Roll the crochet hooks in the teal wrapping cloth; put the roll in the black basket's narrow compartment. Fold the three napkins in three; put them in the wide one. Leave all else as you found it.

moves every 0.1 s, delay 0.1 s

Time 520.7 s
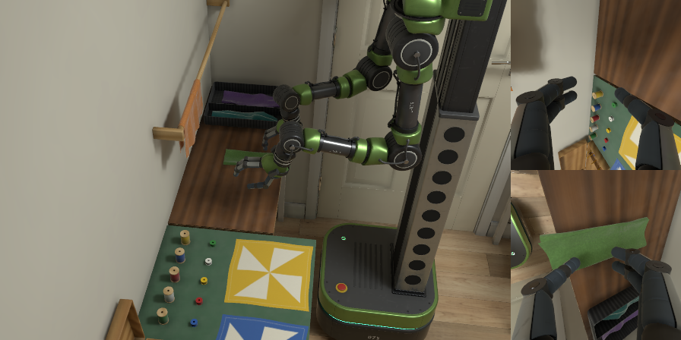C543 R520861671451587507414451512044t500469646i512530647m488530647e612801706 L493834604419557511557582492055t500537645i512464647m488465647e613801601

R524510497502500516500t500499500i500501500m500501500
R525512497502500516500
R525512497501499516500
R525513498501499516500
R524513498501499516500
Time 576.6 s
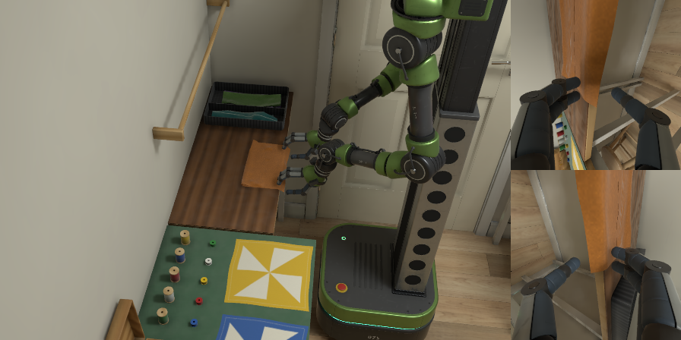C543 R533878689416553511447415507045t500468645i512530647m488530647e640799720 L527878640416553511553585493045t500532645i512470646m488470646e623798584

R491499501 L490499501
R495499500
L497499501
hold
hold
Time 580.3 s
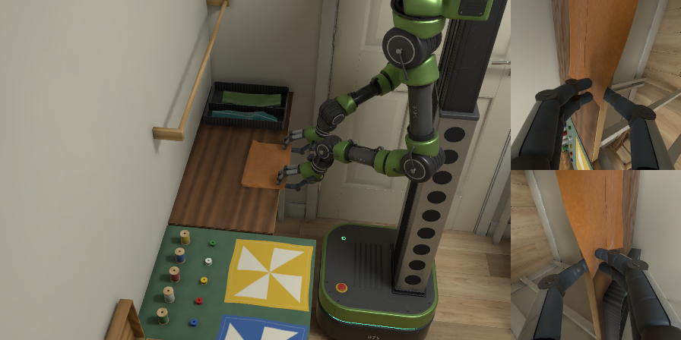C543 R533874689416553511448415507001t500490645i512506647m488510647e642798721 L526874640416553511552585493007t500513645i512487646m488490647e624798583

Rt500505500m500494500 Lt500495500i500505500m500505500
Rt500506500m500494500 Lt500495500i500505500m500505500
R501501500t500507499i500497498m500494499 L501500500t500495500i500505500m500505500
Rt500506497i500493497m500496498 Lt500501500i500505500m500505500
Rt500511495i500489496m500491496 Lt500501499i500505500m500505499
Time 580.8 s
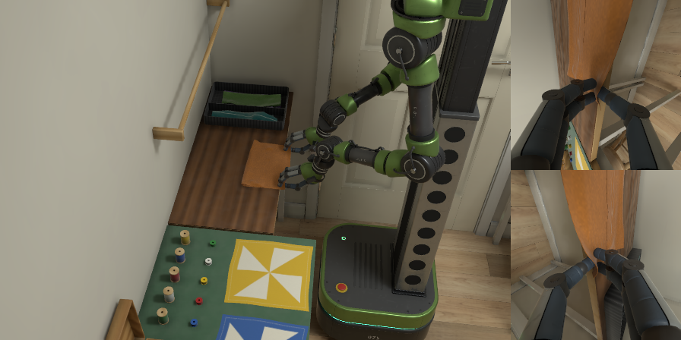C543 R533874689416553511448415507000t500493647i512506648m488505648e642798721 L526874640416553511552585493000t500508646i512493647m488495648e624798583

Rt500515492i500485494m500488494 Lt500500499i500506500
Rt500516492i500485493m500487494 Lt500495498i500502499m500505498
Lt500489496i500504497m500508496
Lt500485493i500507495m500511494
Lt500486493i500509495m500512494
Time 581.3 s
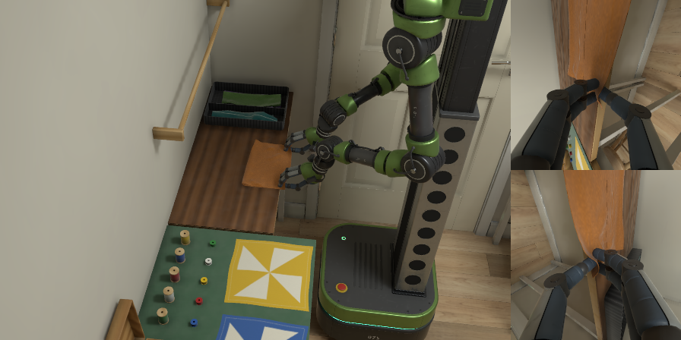C543 R533874689416553511448415507000t500493646i512504648m488504647e642798721 L526874640416553511552585493000t500508645i512496646m488497647e624798583

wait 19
R499498500500500499500 L499498500500500499500
R498496501500500497500 L498496500500500497500
R495493501499500495500 L495492501500500495500t500487494
R493489501499501493500 L493489501499500493500t500490496i500506497m500509496
R491487501499501492500t500514493i500488494m500489495 L490486502499500492500t500494498i500503499m500506498
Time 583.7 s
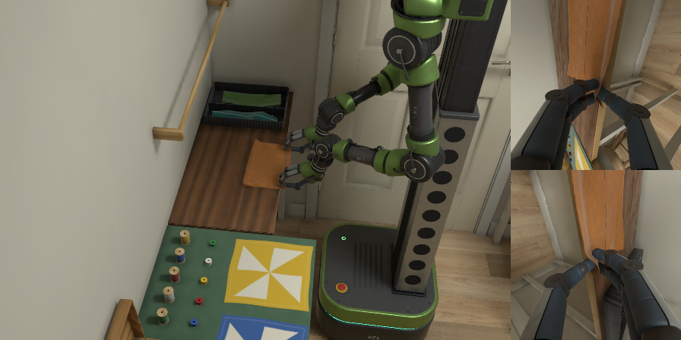C543 R533873689419557511443418507000t500494646i512503648m488504647e641798720 L525872640418557511556582492000t500507645i512496646m488498647e624798584

R488485501499501491500t500511495i500490495m500491496 L489486502499500490500
R488486501498500489500i500489495 L488486502499500489500t500493497i500505498m500507497
R488486501498500489500t500512494m500490495 L487486502499500489500t500492497
R487488502498500489500t500513494i500488495m500489495 L486487502498500489500t500491496i500506497m500508496
R486489502499500489500t500514493i500487494 L485488502498501489500t500490496i500507497m500509496
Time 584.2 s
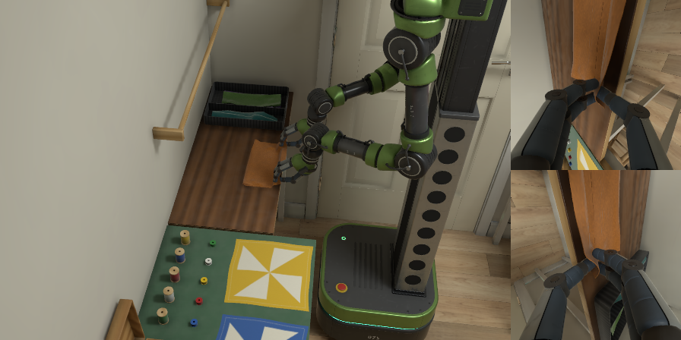C543 R528868690428568510432427510000t500494646i512504648m488504647e636800716 L520867641428568510568573491000t500507645i512496646m488497647e619800590

R486490502499500489500t500515493m500488495 L485490502498500489500t500490495m500510495
R485490502499500489500i500486493m500488494 L485490502499500489500t500489495i500508497
R486491502499500489500 L484491502499500489500t500488494i500509496m500511494
R485492502499500489500 L484491502498500489500
R485494501498500489500 L484494502498500489500t500487494
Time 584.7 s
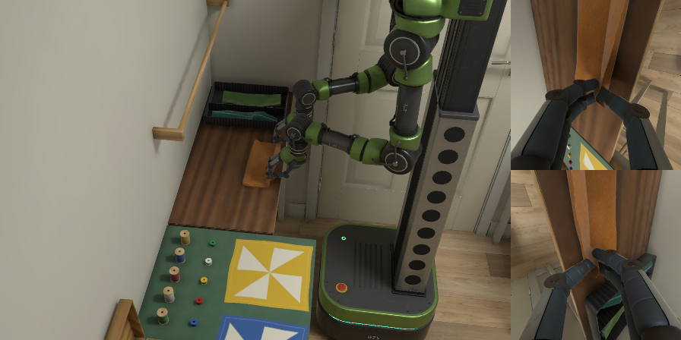C543 R522864691439579508422438511000t500494646i512503648m488504647e625801711 L514864642439579509578561489000t500507645i512496646m488497647e609801597

R485496502498500489500 L485496502498500489500
R485499502499500489500 L485500502498500489500
R485502502499500489500 L484501502499500489500m500512494
R485503502499500489500 L484503502499500489500
R485504502499501489500 L484504502499500489500
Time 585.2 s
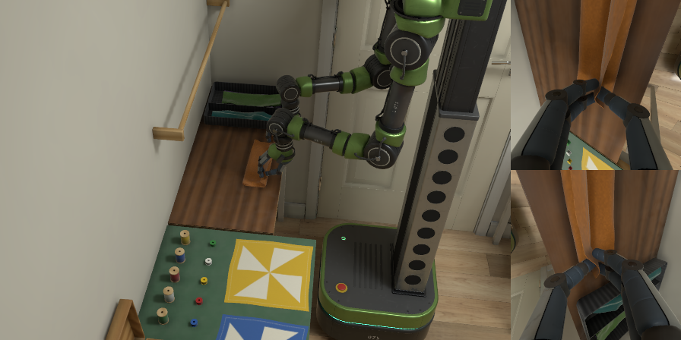C543 R516864692452588507413452512000t500494646i512503648m488504647e611801708 L507864643452588507587548488000t500507645i512496646m488497647e597801604

R484505502498501489500 L484506502498500489500
R484507502498500489500 L484508502498500489500
R485509502499500490500 L485510502498500490500
R487510502499500491500 L487511502499500492500
R491509502499500493500 L490509502499500494500
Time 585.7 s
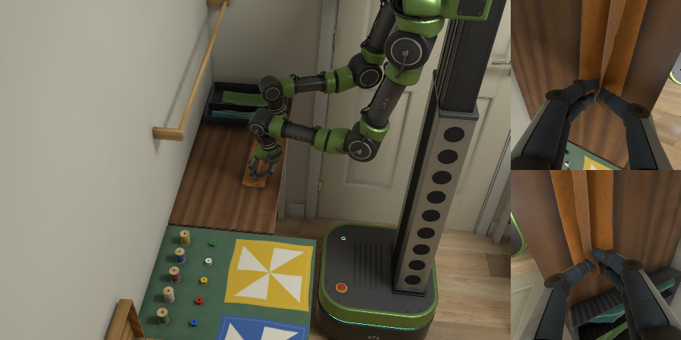C543 R509868692466594505407465513000t500494646i512503648m488504647e597799706 L501868644466594505593535487000t500507645i512496646m488497647e583799610

R494506501 L493506501500500496500
R497503501500500498500 L497503500500500497500
R499501500500500499500
hold
hold
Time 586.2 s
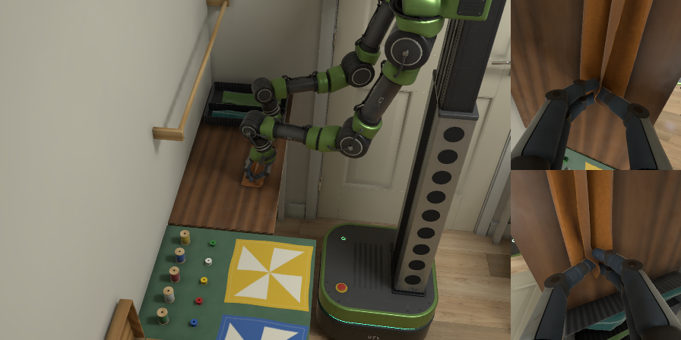C543 R508870693470595504406469513000t500494646i512503648m488504647e593797706 L499870644470595505594531487000t500507645i512496646m488497647e579797611

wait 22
R500499500t500512494i500489495m500491495 L499499500t500490495i500507496m500509495
R498498500t500500497i500501497m500502497 L498499500t500501498i500496499m500497498
R496498501t500487499i500515499m500515499 L496498501t500513500i500485500m500485499
R494498501t500482501i500515499m500516500 L495498501t500517501i500482501m500484500
R493498501t500483501i500518500m500517501 L492498501t500516502m500483501
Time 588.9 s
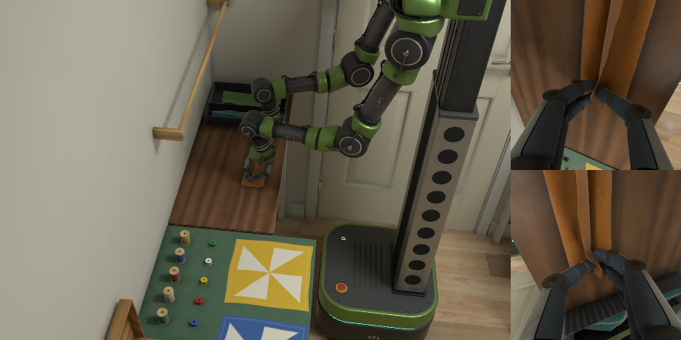C543 R507870693470595504406469513005t500488645i512510646m488511646e591797705 L498870644470595505594531487007t500513644i512488646m488490646e577797611

R491498501t500491500i500510500m500509500 L491498501t500508501
R490499502t500497500m500504500 L489498501m500495500
R488498502 L488498502
R487498502 L487498502
R487498501 L487498502
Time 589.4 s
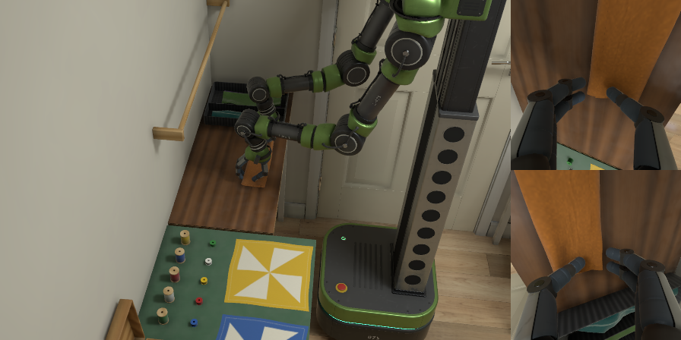C543 R502869694470595504406469513030t500476646i512523646m488523647e587795705 L494869645470595505594530487030t500524646i512477647m488477647e573795613

R488497501 L488497502
R489496501 L489496502
R490494502 L490494501
R490491502 L490491501
R492486501 L492486501
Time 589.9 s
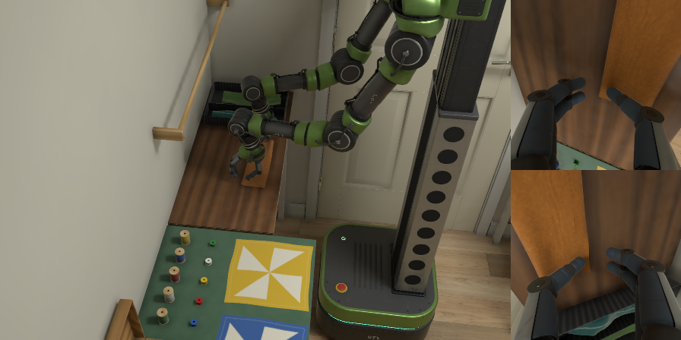C543 R497868694470595504406469513030t500476646i512523646m488523647e582793705 L489868646470595505594531487030t500524646i512477647m488477647e568793614

R495483501 L495483500
R497480500 L497480500
R500478500 L500478500
R502480500 L502480500
R503483500 L503483500
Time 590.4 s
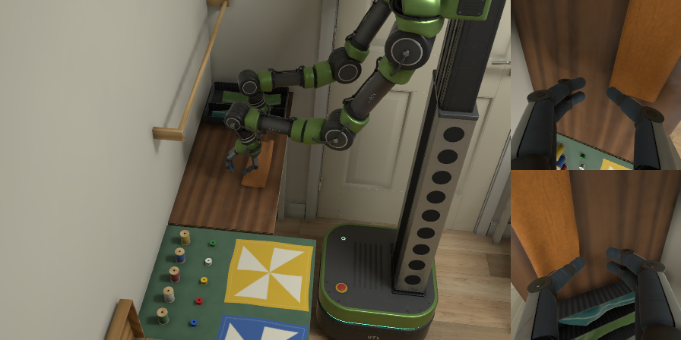C543 R495861694470595504406469513030t500476646i512523646m488523647e581793705 L487861646470595505594531487030t500524646i512477647m488477647e568793614

R503489500 L503489500
hold
hold
hold
hold
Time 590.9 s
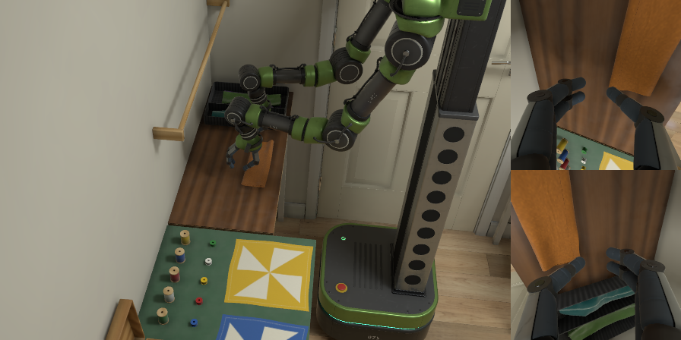C543 R496857694470595504406469513030t500476646i512523646m488523647e582794705 L487857646470595505594531487030t500524646i512477647m488477647e568793614

R501499498500502500500t500492500i500508500m500509500 L502498497500500501500t500508500i500492500m500492500
R501499497499505499500t500483500i500517500m500517500 L502497495500500502500t500516500i500483500m500483500
R502498495498509498500t500477500i500524500m500524500 L503495491500500503500t500523500i500477500m500477500
R502498493497512498500t500474500i500527500m500526500 L503493487500500504500t500526500i500474500m500474500
R503498491496515497500t500473500i500527500m500527500 L504491484500500504500t500527500i500473500m500473500
R503498490495518497500t500473499i500526499m500526499 L505490482501500505500t500527499i500472499m500473499
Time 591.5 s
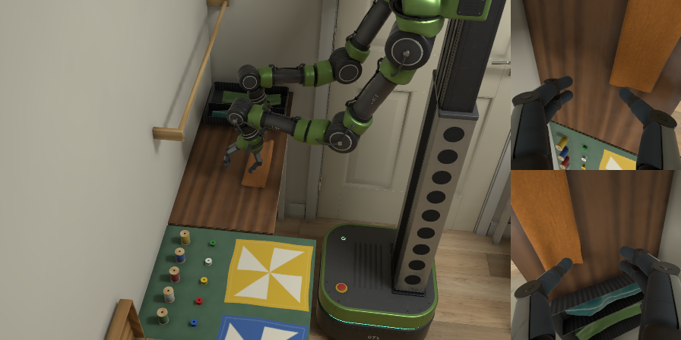C543 R496857693472596505407472524085t500448646i512551647m488550647e581793705 L488856643467594505593534487084t500552646i512450647m488450647e572795612

R503498489494519497500t500483500i500515500m500516500 L505490481501500505500t500516500i500484500m500484500
R503497489494520497500t500490499i500510499m500511499 L505490480501499505500t500510499i500489499m500489499
R503497489494520497500 L504489480500499506500
R503497490495520496500m500502500 L505489480500500506500
R503498490495519496500i500501500 L505489480500500506500
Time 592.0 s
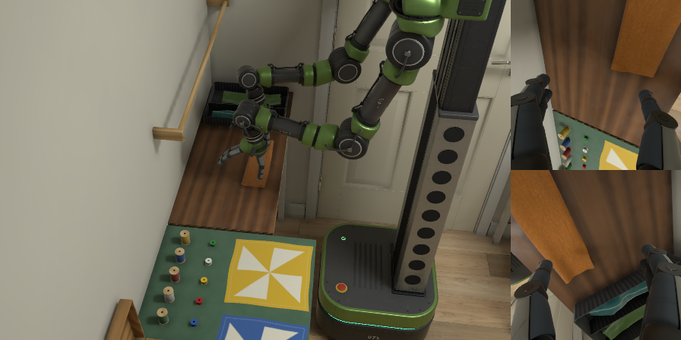C543 R497857688478597505416479550126t500425645i512573646m488574646e581793705 L489852635460591506591540488126t500575645i512426647m488426646e579798608

R503498489495519496500 L505490480500500505500
R504499489495520497500 L505490480501500505500
R504500489495520497500 L505489480501500505500
R505501489495520497500 L505489481501500506500
R504502489496520497500 L506488481500500506500
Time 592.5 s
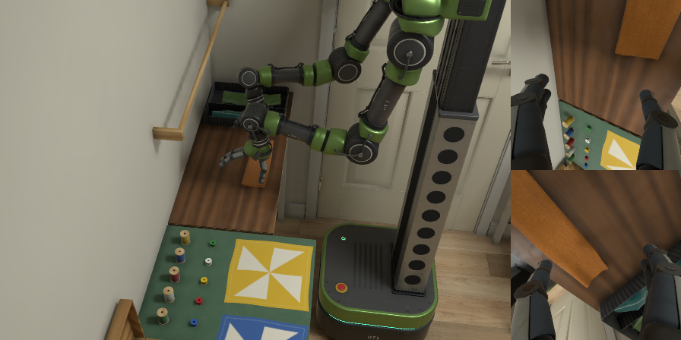C543 R498856684484599504433487573126t500425645i512574646m488574647e581793705 L491848627453588507587547488126t500575645i512426647m488426646e586800605

R505503490497520497500 L506488482500500506500
R505504490498520497500 L507487483500499507500
R506504490498520498500 L508487484501499507500
R506504489498520498500 L508486485501500507500
R506504489497520498500 L509485485501500508500
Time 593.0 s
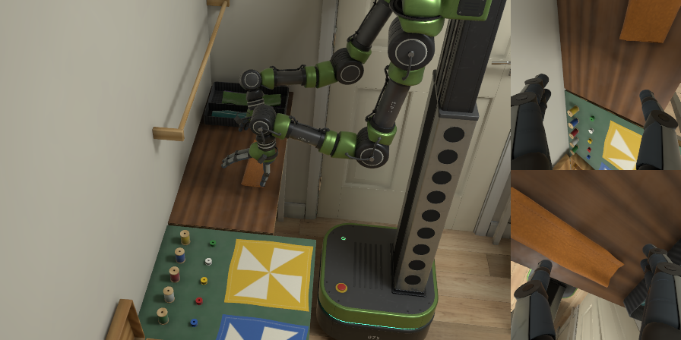C543 R500858680489599504456492589126t500425645i512574646m488574647e584794705 L493843619445583507583555489126t500575645i512426647m488426646e594801602

R506504489497520497500 L510484486501500508500
R506505490497521497500 L510484487501500508500
R505505490498521497500 L510484488501500508500
R505505490498520498500 L511483489501500509500
R505504490498520498500 L511483488501500509500
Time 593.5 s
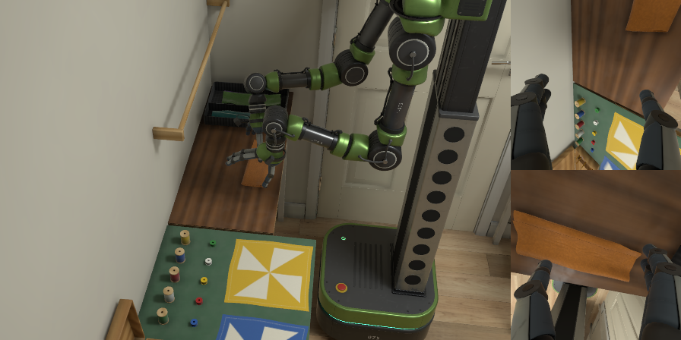C543 R502860675495600503483496599126t500425645i512574646m488574647e587796704 L496836614437577509576564490126t500575645i512426647m488426646e603802601

R506505490498520497500 L511483488501500509500
R506506490498520497500 L511483488501500509500
R505510490498518498500 L511483488501500509500
R505515491498515499500 L510483489500500508500
R505520493499510499500 L510484490500500508500
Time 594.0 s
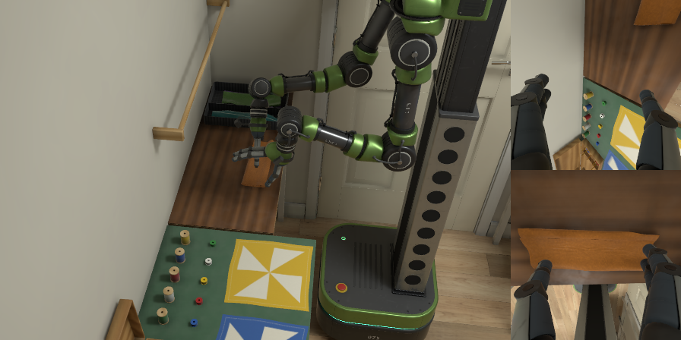C543 R504863671499600501510499599126t500425645i512574646m488574647e591797704 L500829609428568510567573491126t500575645i512426647m488426646e612801600

R504522494499507499500 L509486491500500507500
R503520496 L507489493501500506500
R502516498 L505492494
R502510499
hold
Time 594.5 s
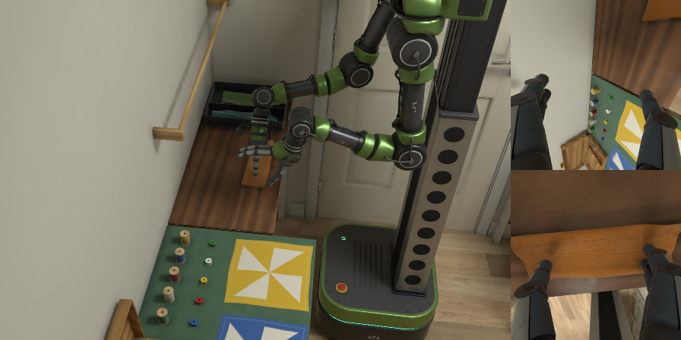C543 R505871669500600500518500598126t500425645i512574646m488574647e591797704 L502824605422562511561578491126t500575645i512426647m488426646e618801600

L502499500
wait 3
R501500501
hold
R501501500
hold
